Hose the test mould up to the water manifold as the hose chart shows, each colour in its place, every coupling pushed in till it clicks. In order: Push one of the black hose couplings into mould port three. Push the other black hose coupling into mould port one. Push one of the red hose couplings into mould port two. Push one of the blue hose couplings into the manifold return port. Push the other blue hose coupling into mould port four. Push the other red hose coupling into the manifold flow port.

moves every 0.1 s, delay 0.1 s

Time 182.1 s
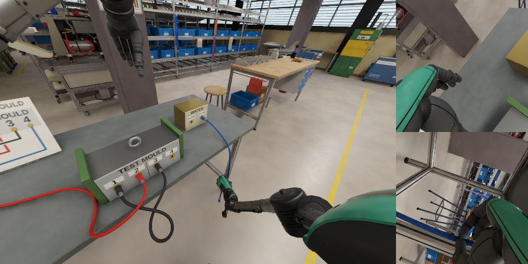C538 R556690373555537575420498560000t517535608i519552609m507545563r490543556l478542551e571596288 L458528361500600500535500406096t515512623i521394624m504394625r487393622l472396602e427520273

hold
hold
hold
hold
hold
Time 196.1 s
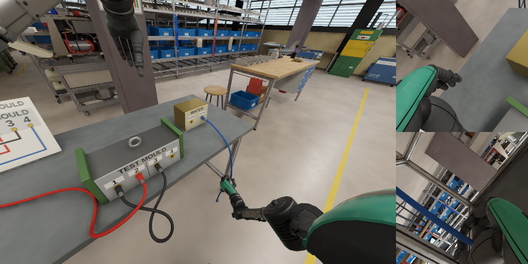C538 R559681372541504591409500541000t517540606i520548607m506545563r490543556l478542551e567601282 L458528361500600500535500406096t515512623i521394624m504394625r487393622l472396602e427520273

Re503504492
hold
Re502504492
R500499500
R501499500501500500500e501504493
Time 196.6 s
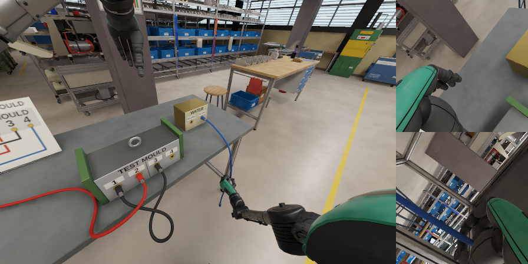C538 R558681372541504591409501541000t517540606i520548607m506545563r490543556l478542551e568602280 L458528361500600500535500406096t515512623i521394624m504394625r487393622l472396602e427520273

Re499504493
R500499500
Re499503494
hold
R501500499e497504493
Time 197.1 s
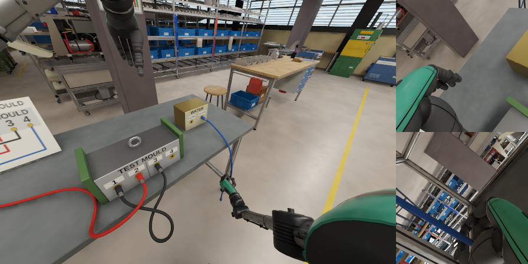C538 R558681372541503591409500541000t517540606i520548607m506545563r490543556l478542551e568604277 L458528361500600500535499406096t515512623i521394624m504394625r487393622l472396602e427520273

R503497498499500501500e512503487
R507493494496501502500e532501477
R513486490493502504500e549497469
R518480485490504506500
R520477482488504507500
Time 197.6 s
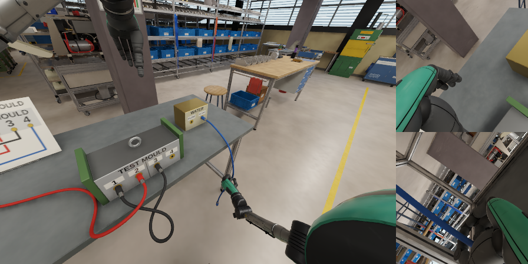C538 R563678369544512589410500544000t517540606i520548607m506545563r490543556l478542551e584603264 L458528361500600500535499406096t515512623i521394624m504394625r487393622l472396602e427520273

R521472480486504509500
R523470479485505510500
R520469481486505509500
R517470485489504508500
R515470488490504507500
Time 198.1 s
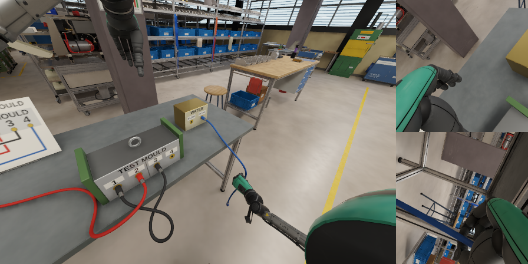C538 R574666359547541578415500552000t517540606i520548607m506545562r490543556l478542551e601595244 L458528361500600500535499406096t515512623i521394624m504394625r487393622l472396602e427520273

R514466489490504508500
R512462489488504509500
R514459488486505510500
R514456488485506511500e538430520
R513455488485507511500e526438509
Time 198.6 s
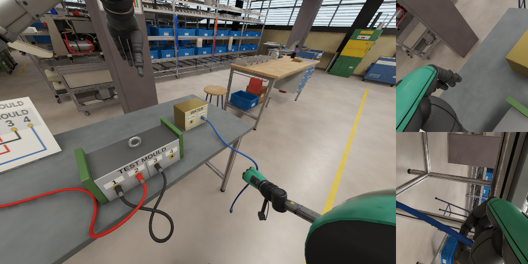C538 R582648352544563564419498558000t517540606i520548607m506545562r490543556l478542551e622567249 L458528361500600500535499406096t515512623i521394624m504394625r487393622l472396602e427520273

R512456489486507510500e517449498
R512458491488506509500e510463489
R513461493489506508500e504482480
R514464494490506508500e500497474
R513464494490505508500e498503475
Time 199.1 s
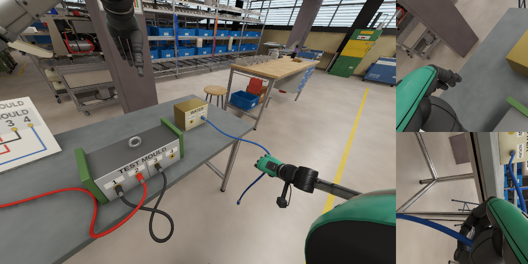C538 R587627346537582544425498566000t517540606i520548607m506545562r490543556l478542551e627552242 L458528361500600499535499406096t515512623i521394624m504394625r487393622l472396602e427520273

R508458495491505508500e497506480
R503452497493504509500e495513484
R498449500495504510500e496513490
R495449503497504510500e498508499
R494448504499504510500e500501504
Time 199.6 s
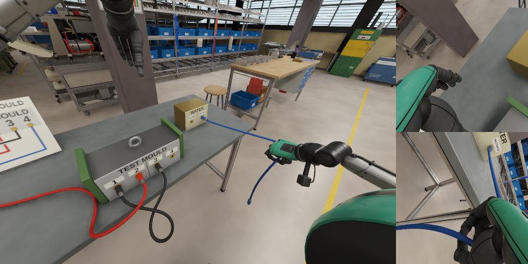C539 R588604344525592531429496570000t517540606i520548607m506545562r490543556l478542551e626556236 L458528361500600499535499406096t515512623i521394624m504394625r487393622l472396602e428520273

R494448503500504510500
R494447504500505510500
R494447504500505510500
R495446503500506510500
R492447504500505510500e502493519
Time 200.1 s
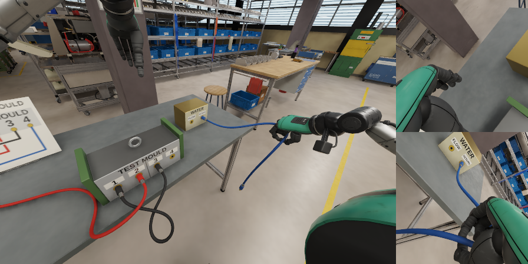C538 R582578346512595528434486574000t517540606i520548607m506545563r490543556l478542551e626556242 L458528361500600500535499406096t515512623i521394624m504394625r487393622l472396602e427520273

R488449508500504509500
R483452510500504508500
R479455513502506506500e498493535
R475457515503507504500e498489536
R473458516503507503500
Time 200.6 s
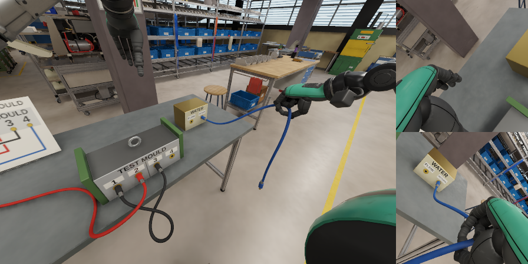C539 R574553351502596529444477579000t517540606i520548607m506545563r490543556l478542551e626551257 L458528361500600500535499406096t515512623i521394624m504394625r487393622l472396602e427520273

R471460517503507503500
R471460517503507503500
R471459517504507503500
R471458517504507503500
R471459517504507503500
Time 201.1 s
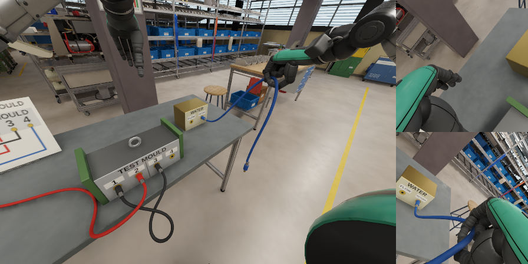C538 R559532360500594534456470584000t517540606i520548607m506545563r490543556l478542551e622536275 L458528361500600500535499406096t515512623i521394624m504394625r487393622l472396602e427520273

R471461517504507503500
R470464516504506503500
R467473515503504502500
R464482515e477477524
R462489515
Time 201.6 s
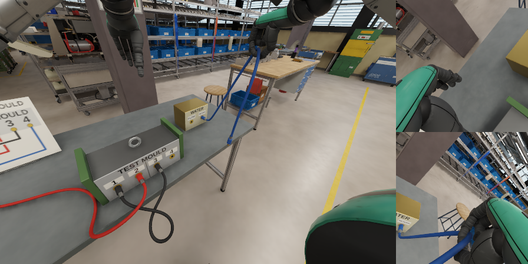C539 R545516368500593538465464587000t517540606i520548607m506545563r490543556l478542551e614523286 L458528361500600499535499406096t515512623i521394624m504394625r487393622l472396602e427520273

R461492515
R460494515
R460496516
R461497516
R463498516
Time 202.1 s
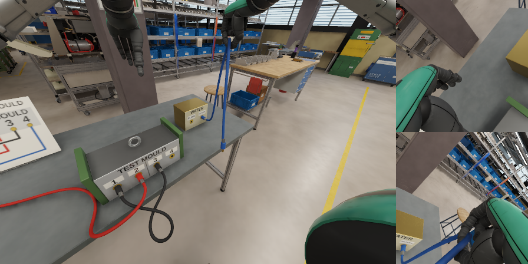C539 R522512378500592538466464587000t517540606i520548607m506545563r490543556l478542551e597510299 L458528361500600500535500406096t515512623i521394624m504394625r487393622l472396602e427520273

R468505514500500501500
R475513511499500501500e481500513
R483521508498500501500
R488526506
R493529505498500500500
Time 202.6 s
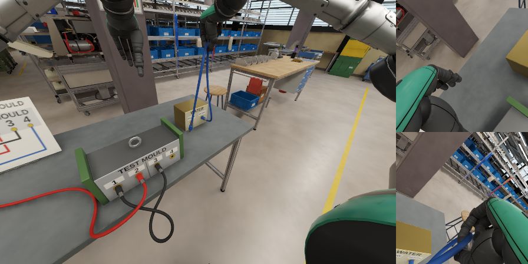C538 R509518384499593537466465588000t517540606i520548607m506545563r490543556l478542551e588510304 L458528361500600500535500406096t515512623i521394624m504394625r487393622l472396602e427520273

R497528505498500500500
R507527507497500501500e507505498
R517527507497500501500
R524526507497500501500
R527527507497500501500e517507492
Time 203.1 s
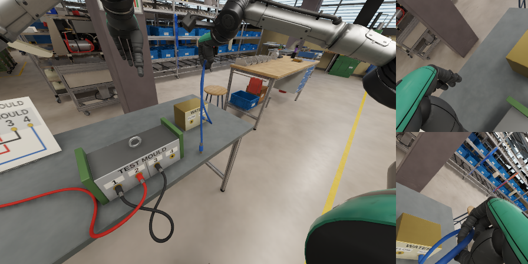C539 R510531387499594533466468589000t517540606i520548607m506545563r490543556l478542551e590512304 L458528361500600500535499406096t515512623i521394624m504394625r487393622l472396602e428520273

R527527508497500501500
R526526507497500501500
R526527507497500500500
R525525507497500500500
R516516505
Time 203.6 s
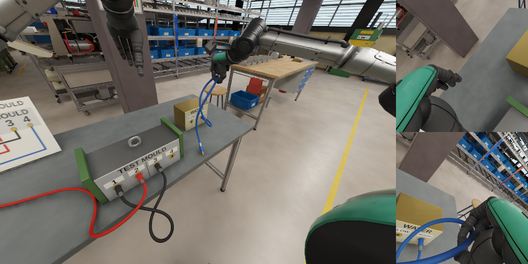C539 R524545391498596528467473590000t517540606i520548607m506545563r490543556l478542551e598517301 L458528361500600500535499406096t515512623i521394624m504394625r487393622l472396602e427520273

hold
R500500499
hold
hold
R508507502499500501500
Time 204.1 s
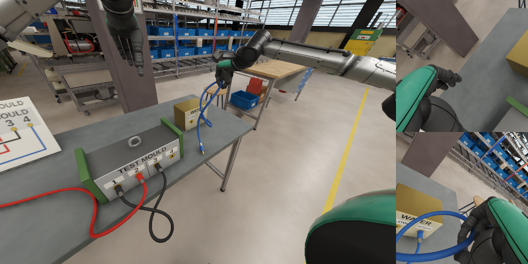C539 R528550392498596527467474591000t517540606i520548607m506545563r490543556l478542551e600519300 L458528361500600500535500406096t515512623i521394624m504394625r487393622l472396602e428520273

R518518506498500501500e507503495
R525526508497500501500e508503494
R526526508497500501500e508504494
R526527507497500500500e508508495
R525526506497500500500e507508496
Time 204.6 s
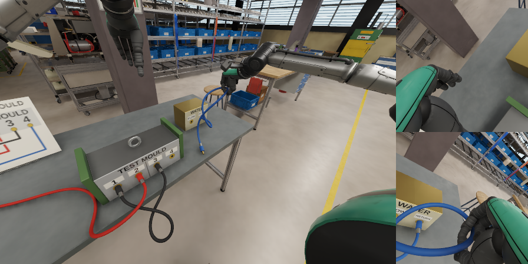C539 R537560395496597522467478592000t517540606i520548607m506545563r490543556l478542551e604521297 L458528361500600500535499406096t515512623i521394624m504394625r487393622l472396602e427520273

R524526505496501501500e505505497
R523526505496501501500
R523526506497500501500
R524527506497500501500e502504499
R524527506496500501500e500503501
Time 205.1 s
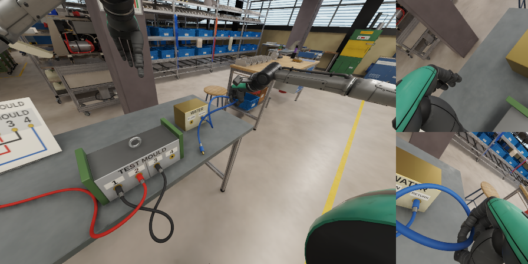C538 R550574398495599516467483593000t517540606i520548607m506545563r490543556l478542551e606525297 L458528361500600500535500406096t515512623i521394624m504394625r487393622l472396602e427521274

R524526506496500500500e499502501
R524526506497500500500e498503503
R523526506497501501500e497503504
R521526505497501501500e496503505
R520526504497500500500e495502505
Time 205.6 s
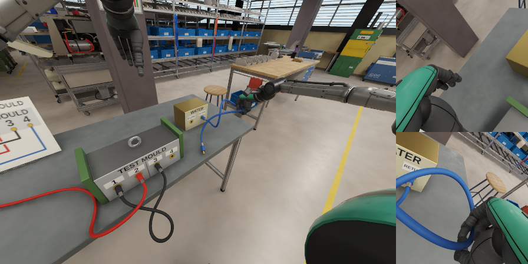C539 R562588401494599509468489594000t517540606i520548607m506545563r490543556l478542551e605526298 L458528361500600500535500406096t515512623i521394624m504394625r487393622l472396602e427520273

R517525504497500500500e493502507
R514524504497500501500e492504508
R512523504497500501500e492506508
R512523504497501500500e491506508
R512523503497501500500e491507509
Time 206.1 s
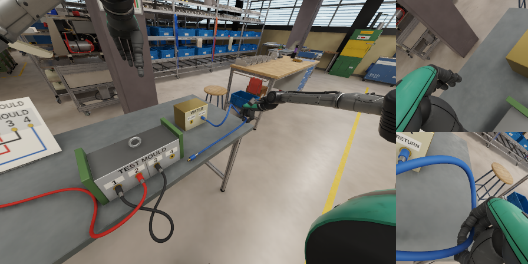C539 R569601403493600504467494594000t517540606i520548607m506545563r490543556l478542551e601528302 L458528361500600500535500406096t515512623i521394624m504394625r487393622l472396602e427520273

R513523503497500500500e491509508
R512523503497500500500e490512510
R512523503497500501500e487509510
R509519502498500501500e485503511
R508513502499501500500e486500510
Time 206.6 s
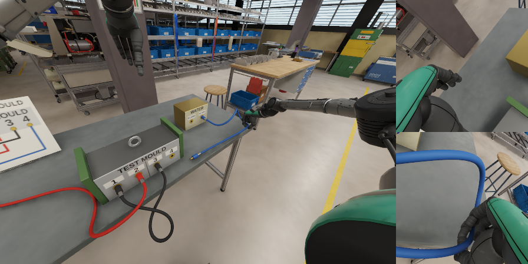C539 R575613404491600498467499595000t517540606i520548607m506545563r490543556l478542551e595532307 L458528361500600500535500406096t515512623i521394624m504394625r487393622l472396602e427520273

R504506501e491498506
Re496498503
hold
hold
hold
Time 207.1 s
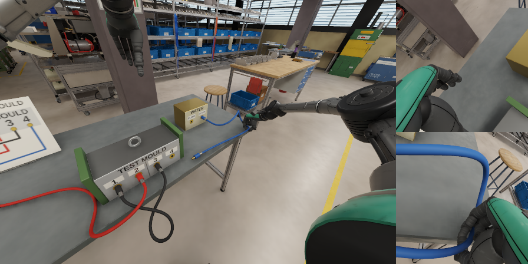C539 R576615405491600498468499595000t517540606i520548607m506545563r490543556l478542551e592532308 L458528361500600500535500406096t515512623i521394624m504394625r487393622l472396602e427520273

hold
R500500501
R499500502500499500500e494500504
R499499502
hold
hold
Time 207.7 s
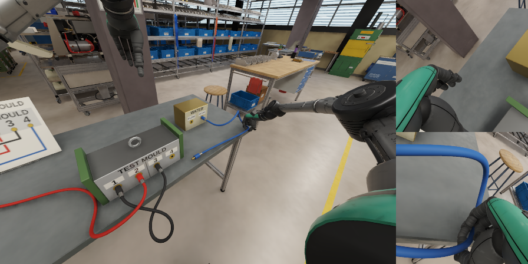C538 R576616406491600498467499594000t517540606i520548607m506545563r490543556l478542551e591532309 L458528361500600500535499406096t515512623i521394624m504394625r487393622l472396602e427520273

hold
R497499503502501499500
R493499506506502499500
R488498510510504499500
R485498512513505498500e502498499
R483497514514505498500
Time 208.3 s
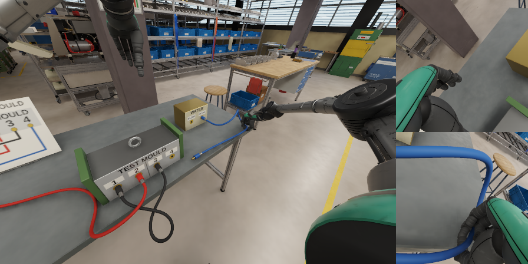C538 R574615408493600505470493595000t517540606i520548607m506545563r490543556l478542551e591531309 L458528361500600500535499406096t515512623i521394624m504394625r487393622l472396602e427520273

R483497514515504499500
R483497514515505498500
R483498513514505498500
R484498514514505498500
R485500513514505498500
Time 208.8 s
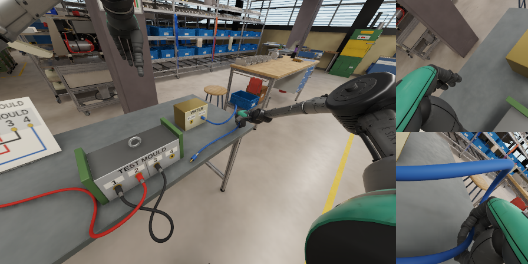C538 R564614417498594533478467592000t517540606i520548607m506545563r490543556l478542551e584529312 L458528361500600500535500406096t515512623i521394624m504394625r487393622l472396602e427520273

R487499511512504498500e476501510
R491499508509503499500e481501507
R496499504
R499500501
hold
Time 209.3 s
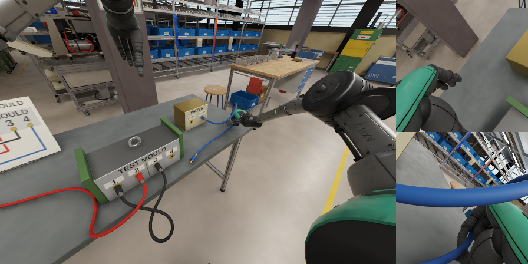C539 R560613422501588547482454587000t517540606i520548607m506545563r490543556l478542551e576529315 L458528361500600500535499406096t515512623i521394624m504394625r487393622l472396602e428520273

hold
hold
Rt503513491i503490490m500500502r500499502l500499501
Rt501497498i499509498m500499505r500499503l501499503
Rt500483500i497523500m500497508r500498508l501497506
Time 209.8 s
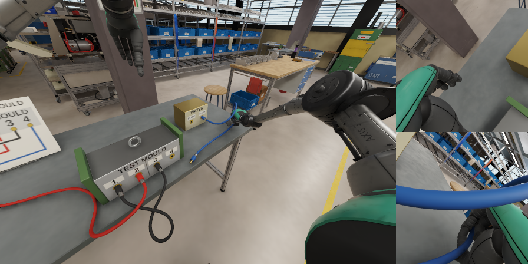C539 R560613422501588547482454587000t517540606i520549607m506545563r490543557l478541552e576529315 L458528361500600500535500406096t515512623i521394624m504394625r487393622l472396602e427520273

Rt500480502i497524501m500499509r500498507l501498507
Rt499481502i497522501m500500508
Rt499488500i498514500m500502506r500500502l500500502
Rt500492499r500500502l500500501
Rt500504499i500497500m500500499r500500501
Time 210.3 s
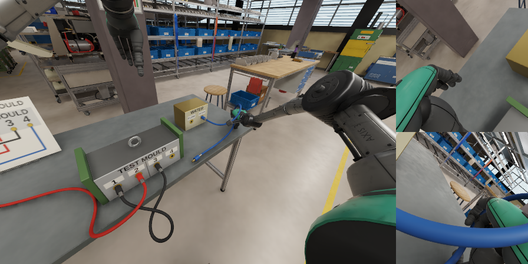C539 R560613422501588547482454587030t516516607i516579607m506544576r490541565l479539559e576529315 L458528361500600500535499406096t515512623i521394624m504394625r487393622l472396602e427520273

Rt501515497i502485497m500499497r500500498l500501498
Rt502523493i504478493m500499497r500500497l501500497
Rt500499500i500500501m500500499r500500501l500500501
Ri498508504r500500502l500500502
R500496497i498509504m500500501
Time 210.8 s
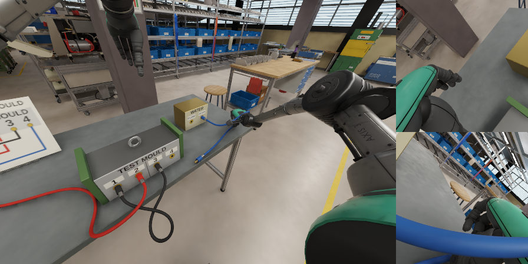C539 R559613422501588547482454587012t517528604i518568606m506543574r490540565l479539559e576529315 L458528361500600500535500406096t515512623i521394624m504394625r487393622l472396602e427520273

R500491494
R500485490
R500482487e501475494 Le500501500
R500482480e498471494
R502483474e499468491
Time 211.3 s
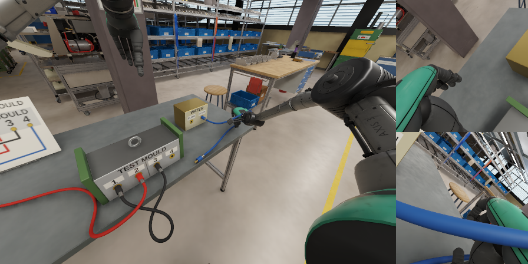C539 R559607418501588548482453587022t517521606i517573608m506543574r490541566l479539560e577519313 L458528361500600500535500406096t515512623i521394624m504394625r487393622l472396602e427520273

R504485468e500467488
R504485466e502468486
R504486464e504470484
R504485464t500502501i500497500
R504487463t500502500i500497499m500500499
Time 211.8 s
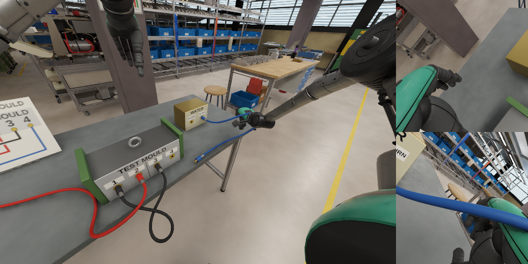C538 R561600401501588548482453586022t517521606i517573608m506543574r490541566l479539560e579503305 L458528361500600500535499406096t515512623i521394624m504394625r487393622l472396602e428521274

R503485463t500509498i501492497m500500497r500500498l500500498
R504483460t500501500i500498500m500501500r500499500l501500500
R504482460t501505499i501494499m500500499r500500499l500500499
R503484465500500500500t500497501i499503502m500500502r500500501l500500501e511480475
R502489474r500500501e512487480
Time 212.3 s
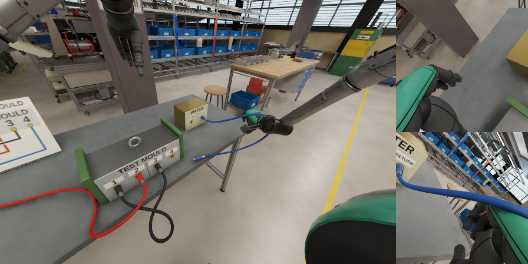C539 R564592381501588548482453587012t517527606i518565606m506544573r490540565l479539559e584491293 L458528361500600499535499406096t515512623i521394624m504394625r487393622l472396602e428520273

R501494486e509494488
hold
hold
hold
hold
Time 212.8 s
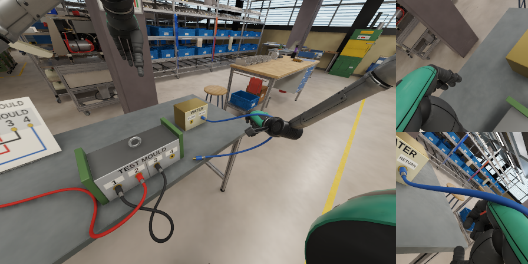C539 R564590376502588548482453587018t517524606i517570608m506543575r490540566l478539559e586489290 L458528361500600499535499406096t515512623i521394624m504394625r487393622l472396602e428521273

hold
L506506498500502500500t500499500i500501500m500502500r500502500l500501501
R501499499 L514514497501503501500t500493501i500507501m500507500r500507500l500505503
L525526495502506502500t500489501i500512501m500512500r500512500l500508504
L533534493502508502500t500485501i500514501m500512500r500512500l501508504
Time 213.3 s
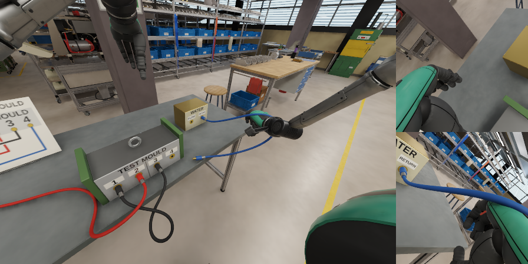C539 R564590377502588548482453587018t517524606i517570608m506543575r490540566l478539559e586489290 L462532360499600501532501405093t515507624i521400625m504399625r488399622l472399604e427524274

R500499499 L537538492502509502500t500487500i500512500m500512500r500512500l501508503
L537539492502510502500t500488500i500511500m500512500r500512500l500508503e500520503
L537539492502510502500t500489500i500511500m500512500r500512500l500509502
L537539492501509501500t500495500i500505500m500505500r500505500l500508501
L538539492501509501500t500497500i500504500m500505500r500505500
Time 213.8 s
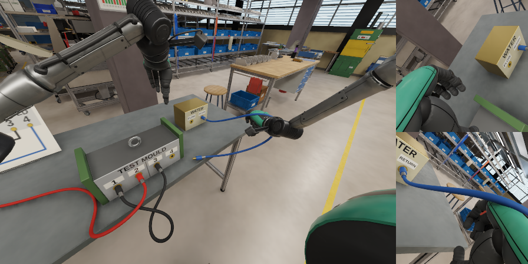C539 R564590376502588548482453587018t517524606i517570608m506543575r490540566l478539559e586489290 L481552357496600504516505401053t515487624i521420626m504419625r488419622l473414609e427536276

L538540492502510502500t500501500i500501500m500501500l500505500
L538540492502510502500t500490499i500507499m500503499l500503500
L536540492502509502500t500499500i500501500m500501500l500501500e511517502
L530540493502507501500t500493500i500504500m500503500l500501500e510516501
L523540494501504500500t500503500i500497500m500500501e508517500
